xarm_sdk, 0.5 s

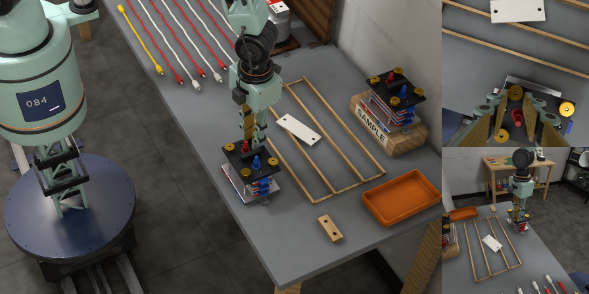R 528 475 129, -1 1 -100, 99 16 -1, 30. Base. Camera 1538 -121 1428, -59 29 -75, 45 89 -1
arm.set_servo_cartesian([528.2, 475.2, 128.6, -179.6, -0.4, 99.1])
arm.set_gripper_position(143)
base.move(0.0, 0.0, 0.0)

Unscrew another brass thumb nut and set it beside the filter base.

arm.set_servo_cartesian([524.1, 509.9, 129.3, -179.8, 0.0, 99.1])
arm.set_gripper_position(141)
base.move(0.3, -0.3, 0.0)
